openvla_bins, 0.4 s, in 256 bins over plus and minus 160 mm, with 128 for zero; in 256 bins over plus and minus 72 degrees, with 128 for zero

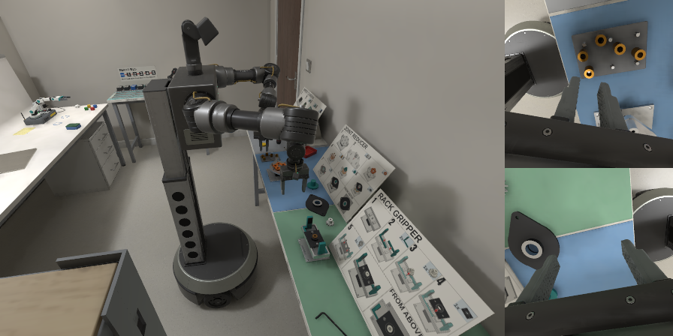R 178 96 1120, 4 83 55, -99 11 -10, 81. L 69 -112 1509, 4 83 55, 97 11 -23, 25. Base. Camera 818, -4 -84 -55

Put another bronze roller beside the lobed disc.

128 128 128 128 128 128 189 129 145 138 128 128 128 57 128 128 128
